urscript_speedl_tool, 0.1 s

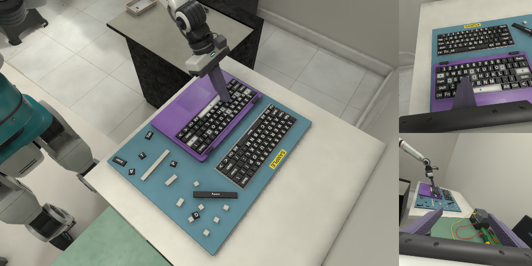R -425 441 -29, 93 19 31, 35 -29 -89, 128. L 65 658 518, 37 88 -31, -64 0 -77, 0. Base. Camera 1559, -2 86 51, 100 2 0

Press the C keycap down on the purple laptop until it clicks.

speedl(in_tool([0.000, 0.000, 0.000, 0.00, 0.00, 0.00]), a=5) # right
rq_move(0) # right
speedl(in_tool([0.039, 0.008, -0.080, -0.08, 0.02, 0.16]), a=5) # left
rq_move(254) # left
set_base([0.000, 0.000, 0.00])
